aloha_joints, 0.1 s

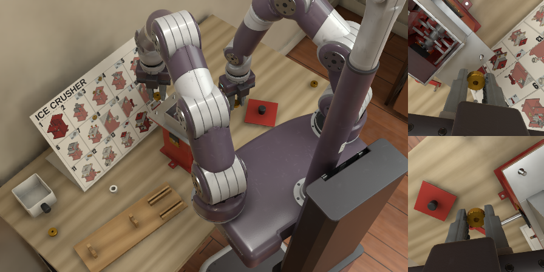R joints -22 15 29 116 -2 20 -149, 341 -77 199, 0 -1 -100, 13 99 -1, 25. L joints -10 31 12 97 1 40 149, 471 116 240, -1 -1 -100, 65 76 -1, 25. Torso joints 820. Base. Camera -363 520 1364, 47 -32 -83, -57 -82 0
[-0.174, 0.548, 0.206, 1.694, 0.010, 0.697, 2.595, 0.26, -0.389, 0.269, 0.505, 2.024, -0.033, 0.349, -2.593, 0.26, 0.820, 0.000, 0.000, 0.000]

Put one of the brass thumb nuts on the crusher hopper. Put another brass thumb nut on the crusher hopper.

[-0.145, 0.565, 0.251, 1.722, -0.001, 0.604, 2.869, 0.01, -0.550, 0.229, 0.488, 2.046, 0.010, 0.387, -2.764, 0.16, 0.820, 0.000, 0.000, 0.000]
